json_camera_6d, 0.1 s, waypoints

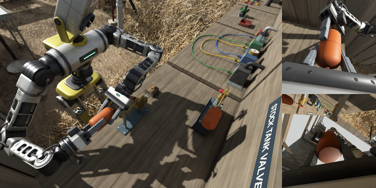R -169 111 568, 64 -55 54, -60 8 80, 55. L -149 97 587, -58 81 -6, -77 -52 37, 57. Base. Camera 731, 8 -65 -76
{"right": {"position": [-0.169, 0.111, 0.568], "rotation": [0.485, 0.830, 0.276, -0.597, 0.084, 0.797], "gripper": 0.055}, "left": {"position": [-0.149, 0.097, 0.587], "rotation": [-0.270, -0.258, -0.928, -0.768, -0.523, 0.369], "gripper": 0.057}, "base": [0.000, 0.000, 0.000]}

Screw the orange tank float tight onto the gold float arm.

{"right": {"position": [-0.169, 0.111, 0.567], "rotation": [0.488, 0.826, 0.282, -0.599, 0.082, 0.796], "gripper": 0.052}, "left": {"position": [-0.150, 0.096, 0.588], "rotation": [-0.270, -0.257, -0.928, -0.768, -0.524, 0.368], "gripper": 0.079}, "base": [0.000, 0.000, 0.000]}
